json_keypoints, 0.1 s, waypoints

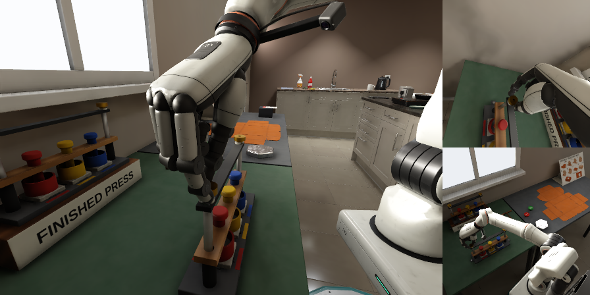R 541 191 198, 1 0 -100, 67 75 0, 0, tips 4 55 177, 38 83 178, 9 63 98, -14 59 88, -31 57 79. Base. Camera 509 453 337, 4 -94 -33, -100 -4 0
{"arm": {"points": [540.0, 191.4, 317.5, 534.1, 183.9, 197.5, 547.5, 198.8, 197.6], "thumb": [3.7, 54.6, 176.7], "index": [38.4, 82.5, 177.8], "middle": [9.4, 62.9, 98.2], "ring": [-13.8, 58.7, 87.6], "little": [-30.9, 57.4, 78.9]}, "base": [0.0, 0.0, 0.000]}

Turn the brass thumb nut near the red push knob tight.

{"arm": {"points": [541.7, 190.1, 317.5, 534.4, 183.5, 197.5, 547.7, 198.5, 197.5], "thumb": [11.2, 57.9, 176.2], "index": [33.9, 77.1, 175.8], "middle": [9.4, 62.8, 97.4], "ring": [-14.0, 58.6, 86.1], "little": [-30.6, 57.4, 78.8]}, "base": [0.1, 0.4, 0.000]}
